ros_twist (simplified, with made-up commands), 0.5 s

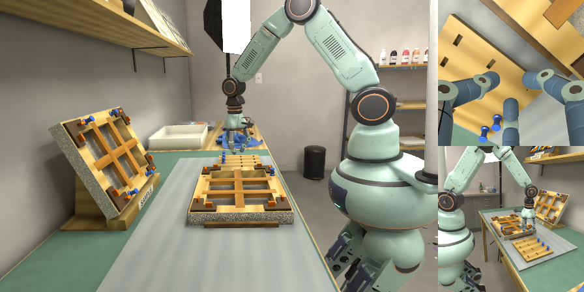R 406 -182 107, -1 1 -100, 99 17 -1, 28, tips 0 -22 147, 19 11 147, -19 11 147. Base. Camera 418 848 398, 5 -97 -26, -100 -5 -4

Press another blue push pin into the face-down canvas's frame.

twist: {linear: {x: 0.103, y: -0.122, z: -0.083}, angular: {x: 0.00, y: 0.01, z: -0.30}}
gripper: {position: 0.028}
thumb: {thumb_x: 0.000, thumb_y: 0.000, thumb_z: 0.000}
index: {index_x: 0.000, index_y: 0.000, index_z: 0.000}
middle: {middle_x: 0.000, middle_y: 0.000, middle_z: 0.000}
cmd_vel: {linear: {x: 0.000, y: 0.000}, angular: {z: 0.000}}
